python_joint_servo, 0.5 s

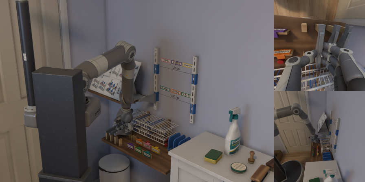R joints 25 73 18 90 -28 8 -59, 662 -58 81, 25 16 -96, 45 85 26, 8, tips 0 -17 175, 30 14 177, 0 14 177, -30 14 177. Torso joints 930. Base. Camera -1366 -697 1131, 91 25 -34, 26 -97 0
arm.servo_j([0.431, 1.273, 0.307, 1.579, -0.484, 0.148, -1.029])
arm.gripper.move(0.008)
arm.move_thumb(0.000, -0.017, 0.175)
arm.move_index(0.030, 0.014, 0.177)
arm.move_middle(0.000, 0.014, 0.177)
arm.move_ring(-0.030, 0.014, 0.177)
torso.move(0.930)
base.move(0.000, 0.000, 0.000)

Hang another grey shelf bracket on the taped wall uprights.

arm.servo_j([0.299, 1.033, 0.139, 1.786, -0.444, 0.162, -0.912])
arm.gripper.move(0.000)
arm.move_thumb(0.000, 0.012, 0.159)
arm.move_index(0.030, -0.002, 0.171)
arm.move_middle(0.000, -0.002, 0.170)
arm.move_ring(-0.030, -0.002, 0.170)
